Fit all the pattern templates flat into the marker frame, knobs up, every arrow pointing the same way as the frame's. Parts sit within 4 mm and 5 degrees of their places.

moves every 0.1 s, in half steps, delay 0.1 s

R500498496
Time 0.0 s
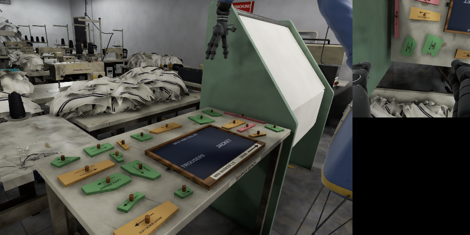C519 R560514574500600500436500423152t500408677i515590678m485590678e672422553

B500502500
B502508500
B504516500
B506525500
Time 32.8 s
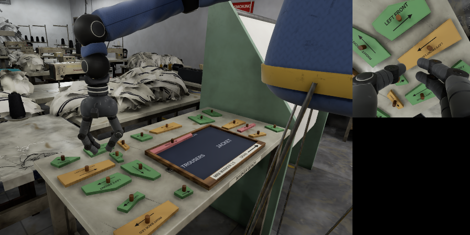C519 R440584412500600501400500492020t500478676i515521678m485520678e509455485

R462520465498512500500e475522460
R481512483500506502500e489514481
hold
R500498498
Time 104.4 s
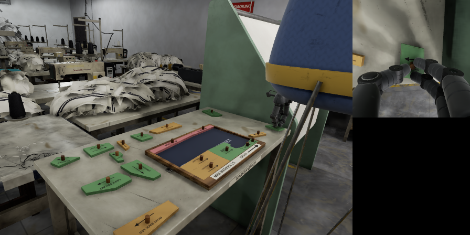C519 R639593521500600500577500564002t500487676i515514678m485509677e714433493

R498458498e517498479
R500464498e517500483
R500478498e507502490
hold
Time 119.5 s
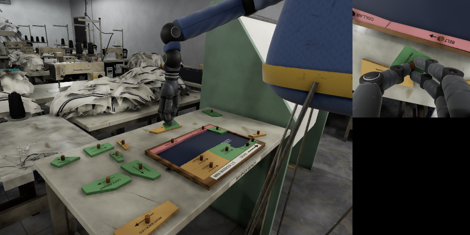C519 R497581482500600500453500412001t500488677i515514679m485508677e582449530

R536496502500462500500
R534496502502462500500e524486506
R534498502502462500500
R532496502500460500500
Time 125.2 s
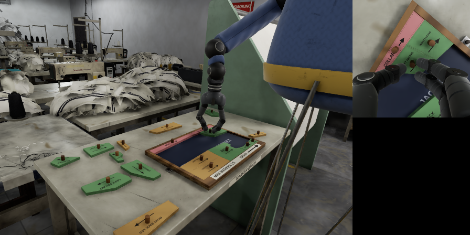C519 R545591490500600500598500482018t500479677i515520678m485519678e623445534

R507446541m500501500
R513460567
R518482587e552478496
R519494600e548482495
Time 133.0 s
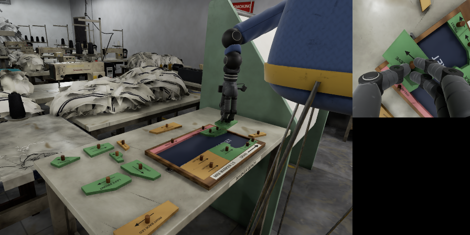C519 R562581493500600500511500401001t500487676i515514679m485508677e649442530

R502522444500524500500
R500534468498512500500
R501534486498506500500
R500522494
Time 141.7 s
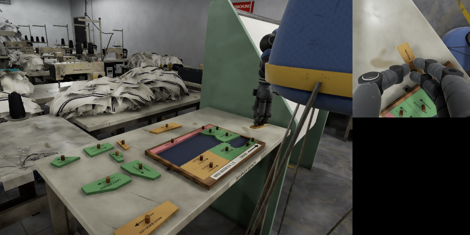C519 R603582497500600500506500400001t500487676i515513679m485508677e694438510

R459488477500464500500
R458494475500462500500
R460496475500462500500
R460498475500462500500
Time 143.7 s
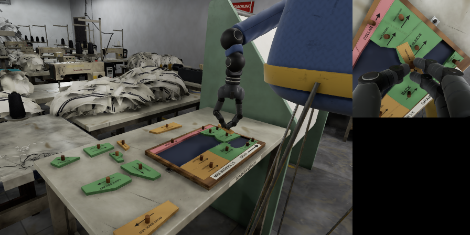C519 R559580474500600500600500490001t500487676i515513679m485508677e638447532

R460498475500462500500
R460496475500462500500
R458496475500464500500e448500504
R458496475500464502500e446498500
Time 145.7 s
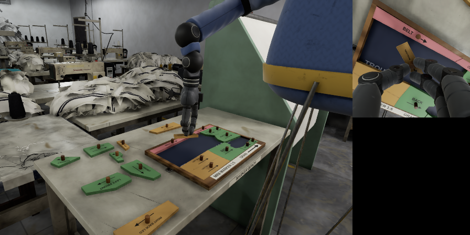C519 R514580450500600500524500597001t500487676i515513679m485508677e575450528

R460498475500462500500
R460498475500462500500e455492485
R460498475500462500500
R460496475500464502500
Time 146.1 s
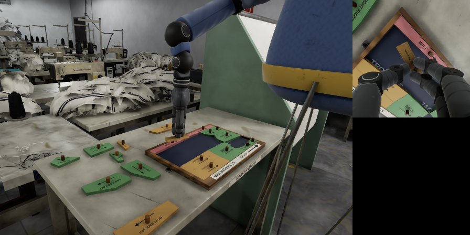C519 R505581446500600500496500600001t500487676i515513679m485508677e564449525

R460500475500464502500
R463506477500466500500
R475522484500476500500
R487536489500486500500
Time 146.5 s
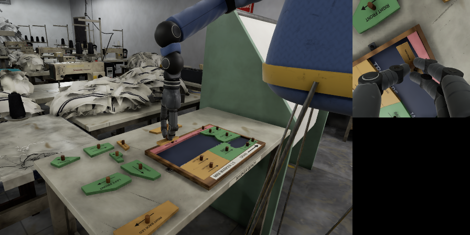C519 R497582441500600499470501596001t500487676i515513679m485508677e554449521

R494534496
R498522496
R500510498
hold
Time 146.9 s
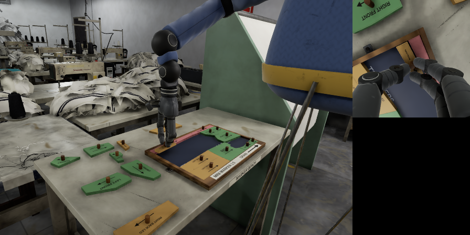C519 R496589441501600499467501594001t500487676i515513679m485508677e552453519

hold
hold
R500502496
R500508496
R500512498
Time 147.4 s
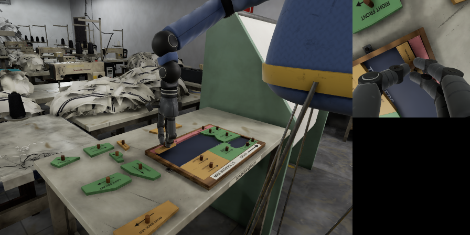C519 R496589441500600500467501594001t500487676i515513679m485508677e552454519

R500510498
R498508498
R494506498
R496504500
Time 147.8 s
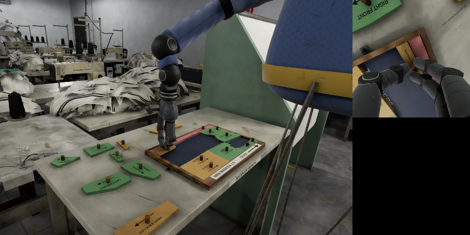C519 R495592441500600499467501594001t500487676i515513679m485508677e552456518

R498504498
hold
hold
R500498498
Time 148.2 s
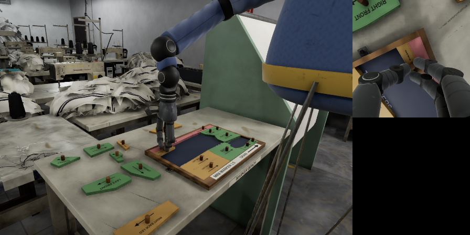C519 R495593441500600499467501594001t500487676i515513679m485508677e551457518

hold
Rt500502499i500495498
Rt500501500i500498500
Rt500499500i500501500m500501500
Rt500498500i500502500m500503500
Rt500497500i500504500m500504500
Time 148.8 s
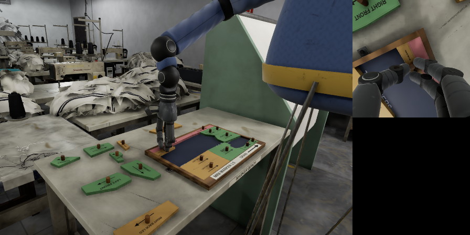C519 R495593441500600499467501594002t500486677i515514679m485508677e551457518

Rt500496500i500504500m500504500
Rm500503500
Ri500501500m500504501
R500494498t500497500i500502500m500507501
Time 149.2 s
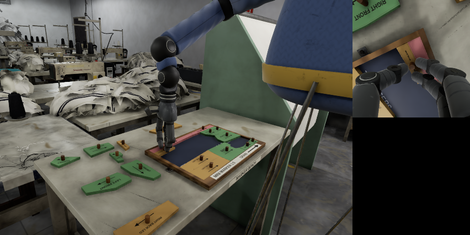C519 R495593441500600499467501594010t500482677i515518679m485512677e551457518

R500482498t500496500i500503499m500507501
R496468498m500506501
R478454504502502500500
R453446511502504500500
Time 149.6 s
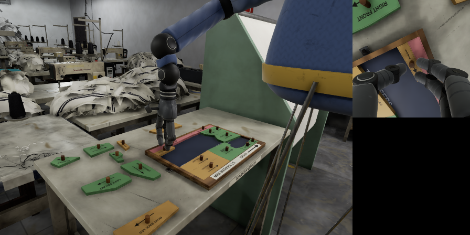C519 R494590441500600499467501594018t500479677i515520678m485519678e551455518

R423460519500508500500e471466490
R404484525500510500500
R394496527500512500500
R394498529500512500500
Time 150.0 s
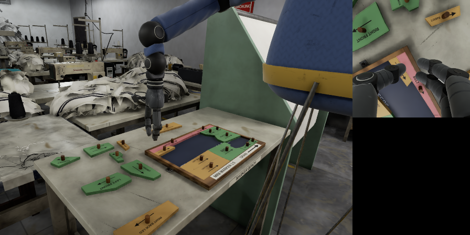C519 R479583445500600500472500596020t500478677i515521678m485520678e545448516

R398508527500512500500
R406518526502510502500
R431520517502508502500
R457516509
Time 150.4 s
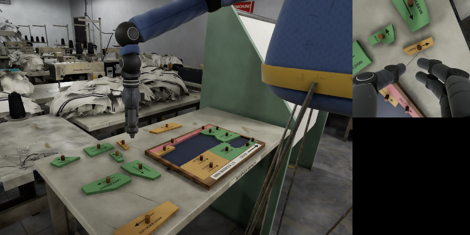C519 R457585452501600499480501598020t500478677i515521678m485520678e535450509

R482510503502502502500
hold
hold
hold
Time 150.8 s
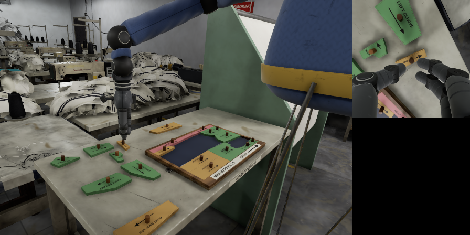C519 R451588454500600500482500598020t500478677i515521678m485520678e532452507

R500508496
R500518496t500504500i500496500m500497500
R500524498t500503499i500499500m500498499
R500526498t500504499i500498500m500496499
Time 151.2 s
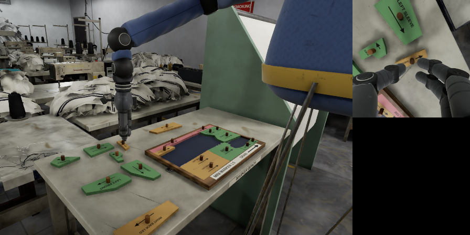C519 R452590454500600500482500598019t500479677i515520678m485520678e531453506

R500522498t500501500m500499500
R502514498t500503499i500498499m500498499
R502506498t500500501i500498500m500500501
Rt500502500m500499500
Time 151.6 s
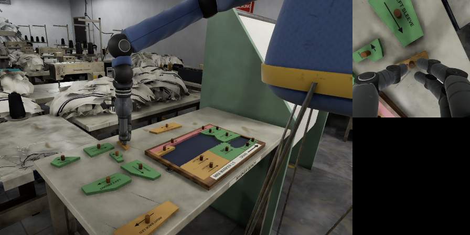C519 R452595454500600500482500598013t500482676i515518678m485517678e531456505

R500498496t500502500i500498500m500498500
Rt500504500i500497500m500496500
Rt500504500i500496500m500496500
Rt500504500m500496500
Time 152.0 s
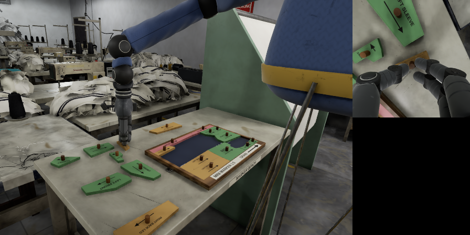C519 R452595454500600500482500598007t500485676i515515678m485514678e531457505

Rt500499500i500501500m500495500
Rt500499500
Rm500496500
Rt500503499i500498499m500500499
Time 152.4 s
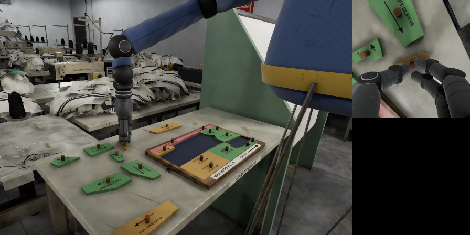C519 R452595454500600500482500598005t500485677i515516678m485510678e531457505

Rt500505498i500496499m500499499
R500496498t500503500i500497500m500498500
R500492498t500501500i500499500m500499500
R500484498t500502499i500498499m500498500
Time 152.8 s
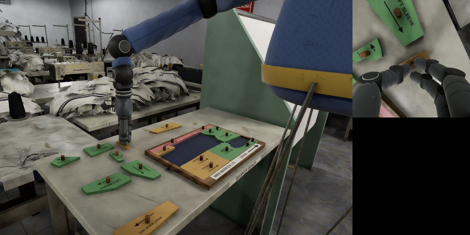C519 R452595454500600500482500598002t500487676i515515678m485508677e531457505

R500472496
R500462496t500503499i500496499m500498500
R500460498
R500464500
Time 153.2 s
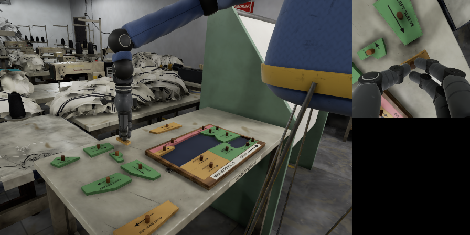C519 R452589454500600500482500598000t500488676i515515678m485506677e532454506

R500478498
Rt500503499
hold
hold
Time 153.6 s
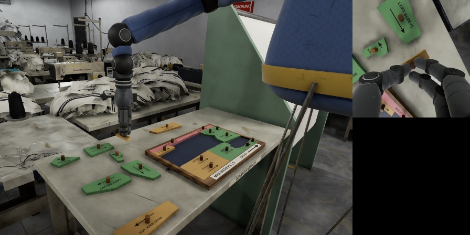C519 R452586454500600500482500598000t500488676i515515678m485506677e532451507

R506484498500504500500
R514472497500510500500
R528470498500522500500
R540478499500532500500
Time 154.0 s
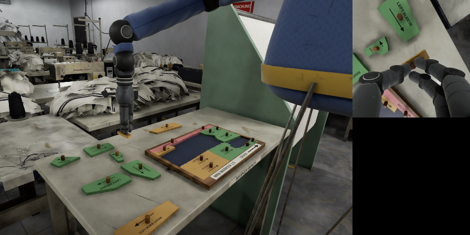C519 R454582454500600500488500599000t500488676i515515678m485506677e533449508

R548488501500536500500
R550496499500538500500
R550498499500538498500
R548498499500538498500
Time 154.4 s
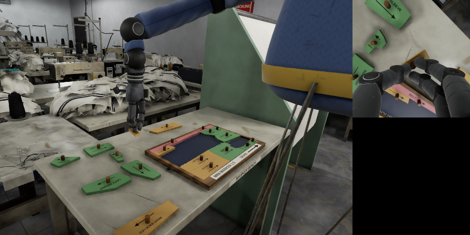C519 R464580454499600500515500599000t500488676i515515678m485506677e542450514

R548498499500538500500
R550498499500538500500
R550498499500540500500
R550498499500540498500e535506516
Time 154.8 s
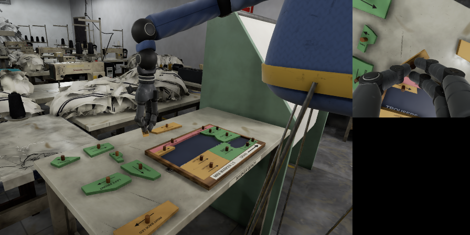C519 R475580455500600500543500590000t500488676i515515678m485506677e550453518

R550498499500538498500i500495498
R548498499500538500500
R550500497500538500500
R550498499500538498500
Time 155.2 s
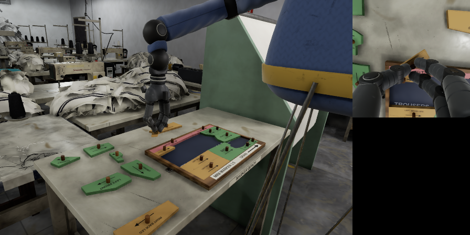C519 R485581455499600500567500574000t500488676i515515678m485506677e558455522

R550496499500538498500
R548498499500538500500
R548498499500538500500e539496515
R550498499500538500500e529474514
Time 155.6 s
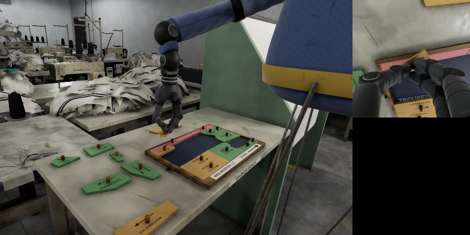C519 R496581455500600500586500552000t500488676i515515678m485506677e567457525

R548500497500538500500e529476514
R544506499500536500500
R532524500500526498500
R520538499500514498500
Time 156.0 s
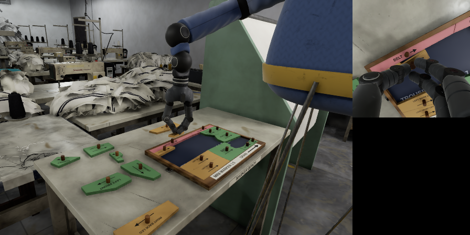C519 R506582456499600500596500527000t500488676i515515678m485506677e574454527

R508534499
R504522496500502500500
R500510496
hold
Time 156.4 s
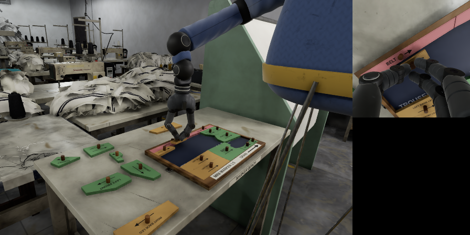C519 R508589456500600500597500522000t500488676i515515678m485506677e575459527

hold
hold
R500500498
R500502498500502500500
R500504498
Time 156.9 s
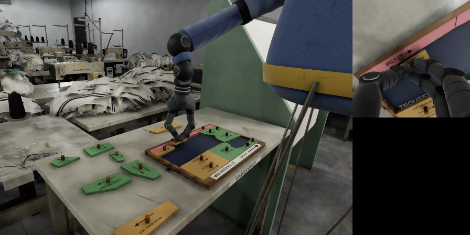C519 R508589456500600500597500522000t500488676i515515678m485506677e575459527

R500504496
R502508496
R500510496
R496508498
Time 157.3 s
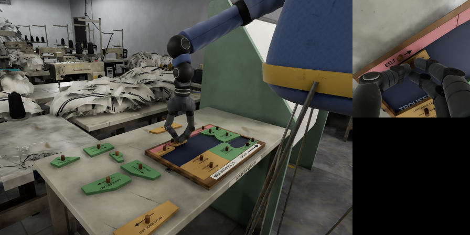C519 R508591456500600500598500522000t500488676i515515678m485506677e575461527

R492504497
R494504496
R498504496
hold
